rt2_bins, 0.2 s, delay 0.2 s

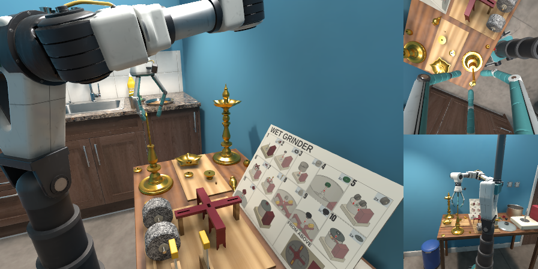R 370 -92 305, 1 0 -100, -55 84 0, 56, tips 0 -34 199, 30 17 199, -30 17 200. Base. Camera -297 -559 509, 87 34 -35, 34 -94 -5

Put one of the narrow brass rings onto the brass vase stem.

0 140 115 96 128 127 126 173 128 128 128 128 128 128 128 128 128 128 128 128
